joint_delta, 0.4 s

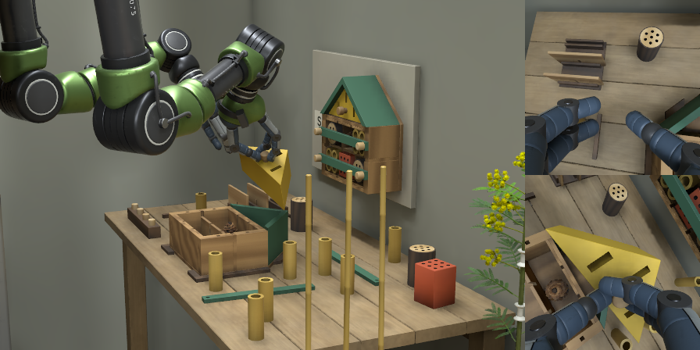R joints -23 2 108 31 -102 56, 495 11 219, 49 18 -85, 76 -57 32, 0, tips 0 -8 143, 12 -3 140, -12 17 147. L joints 9 -2 109 38 -94 67, 536 222 203, 48 5 -88, -16 -98 -15, 23, tips 0 21 145, 12 -19 146, -12 -19 146. Torso joints 828. Base. Camera -424 -1413 555, 53 82 -22, 84 -55 -1

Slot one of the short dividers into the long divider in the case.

R468623329531432660500t500520489i500491494m500467482 L511539448510575680501t500499500i500500500m500499500 B500500500
